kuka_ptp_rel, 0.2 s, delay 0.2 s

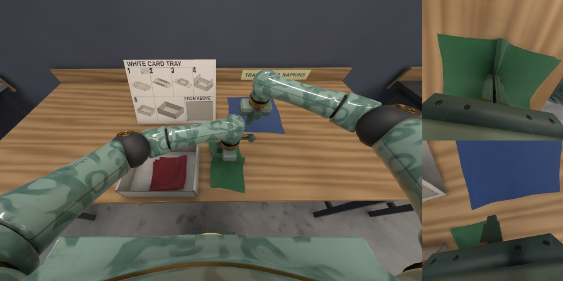R joints 80 30 -83 81 98 -95 80, 574 -168 109, 16 1 -99, 0 -100 -2, 0. L joints 65 -1 -85 74 92 -106 17, 426 -65 26, 0 0 -100, -100 2 0, 3. Torso joints 344. Base. Head 0 54. Camera 137 0 570, 58 0 -81, 0 -100 0

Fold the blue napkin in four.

R: PTP_REL {A1 -1.29, A2 1.37, A3 0.81, A4 -1.64, A5 -2.66, A6 3.15, A7 -4.12}
R: GRIP(1.0)
L: PTP_REL {A1 1.64, A2 0.32, A3 1.27, A4 2.12, A5 3.03, A6 -3.32, A7 2.65}
L: GRIP(3.7)
